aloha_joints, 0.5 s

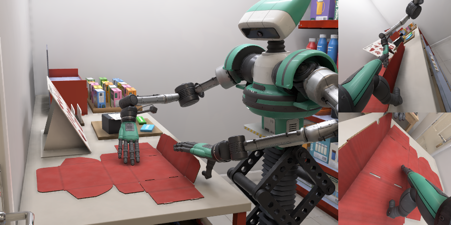R joints 55 37 -52 77 83 -74 -56, 536 -155 877, 1 -9 -100, 15 99 -9, 96, tips 16 16 107, 27 148 91, 7 155 100, -18 147 95, -38 124 84. L joints 48 79 -75 123 138 -19 -80, 376 123 913, 18 -43 -88, -34 82 -47, 96, tips 16 -16 107, 27 -143 97, 4 -153 102, -17 -145 97, -38 -124 85. Torso joints 296. Base. Camera 839 1270 1379, -29 -93 -22, -95 30 1
[0.838, 1.377, -1.308, 2.142, 2.409, -0.340, -1.405, 1.00, 0.016, -0.016, 0.107, 0.027, -0.143, 0.097, 0.004, -0.153, 0.102, -0.017, -0.145, 0.097, -0.038, -0.124, 0.085, 0.960, 0.646, -0.903, 1.346, 1.453, -1.287, -0.983, 1.00, 0.016, 0.016, 0.107, 0.027, 0.148, 0.091, 0.007, 0.155, 0.100, -0.018, 0.147, 0.095, -0.038, 0.124, 0.084, 0.296, 0.000, 0.000, 0.000]

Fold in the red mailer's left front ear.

[0.929, 1.235, -1.248, 1.918, 2.399, -0.593, -1.369, 1.00, 0.016, -0.016, 0.107, 0.027, -0.142, 0.098, 0.004, -0.153, 0.102, -0.017, -0.145, 0.097, -0.038, -0.123, 0.085, 0.969, 0.627, -0.935, 1.317, 1.428, -1.314, -1.000, 1.00, 0.015, 0.015, 0.107, 0.027, 0.150, 0.087, 0.019, 0.139, 0.114, -0.018, 0.147, 0.095, -0.039, 0.125, 0.083, 0.295, 0.000, 0.000, 0.000]
